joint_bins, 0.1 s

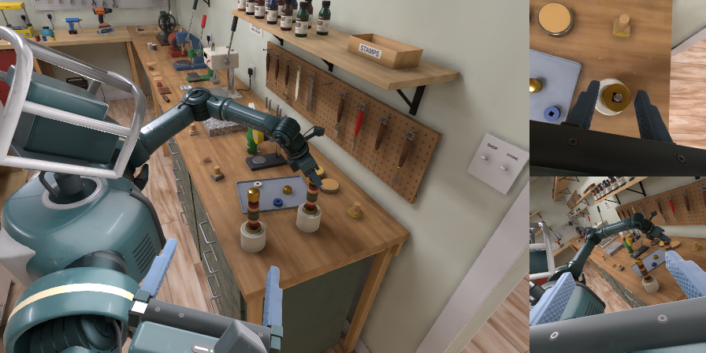R joints 26 65 45 117 -38 82 6, 259 -299 488, 34 94 -7, 90 -35 -26, 110. L joints 108 36 -104 87 -100 68 55, 619 184 205, 52 1 -85, 1 -100 0, 44. Torso joints 417. Base. Camera 235 -525 778, 24 77 -59, 96 -27 3

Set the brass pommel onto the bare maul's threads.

127 127 126 131 126 126 127 255 129 129 128 130 128 129 129 101 128 128 128 128
